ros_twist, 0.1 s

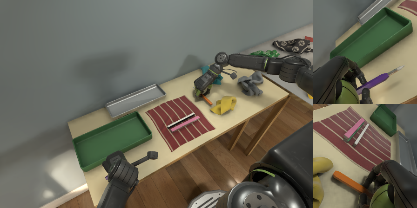R 555 -165 790, -1 1 -100, 2 100 1, 3, tips 18 31 106, 19 55 108, 7 44 65, -10 41 58, -21 41 52. L 374 366 833, -1 0 -100, -100 -3 1, 1, tips 18 -34 107, 19 -57 108, 6 -44 65, -10 -42 57, -22 -41 52. Base. Camera 53 390 1515, 59 -32 -74, -50 -87 -2

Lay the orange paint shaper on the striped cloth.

right_twist: {linear: {x: 0.010, y: 0.005, z: 0.021}, angular: {x: 0.00, y: 0.00, z: 0.00}}
right_gripper: {position: 0.000}
right_thumb: {thumb_x: 0.000, thumb_y: 0.000, thumb_z: 0.000}
right_index: {index_x: 0.000, index_y: 0.000, index_z: 0.000}
right_middle: {middle_x: 0.000, middle_y: 0.000, middle_z: 0.000}
right_ring: {ring_x: 0.000, ring_y: 0.000, ring_z: 0.000}
right_little: {little_x: 0.000, little_y: 0.000, little_z: 0.000}
left_twist: {linear: {x: 0.000, y: 0.000, z: 0.000}, angular: {x: 0.00, y: 0.00, z: 0.00}}
left_gripper: {position: 0.000}
left_thumb: {thumb_x: 0.000, thumb_y: 0.000, thumb_z: 0.000}
left_index: {index_x: 0.000, index_y: 0.000, index_z: 0.000}
left_middle: {middle_x: 0.000, middle_y: 0.000, middle_z: 0.000}
left_ring: {ring_x: 0.000, ring_y: 0.000, ring_z: 0.000}
left_little: {little_x: 0.000, little_y: 0.000, little_z: 0.000}
cmd_vel: {linear: {x: 0.000, y: 0.000}, angular: {z: 0.00}}
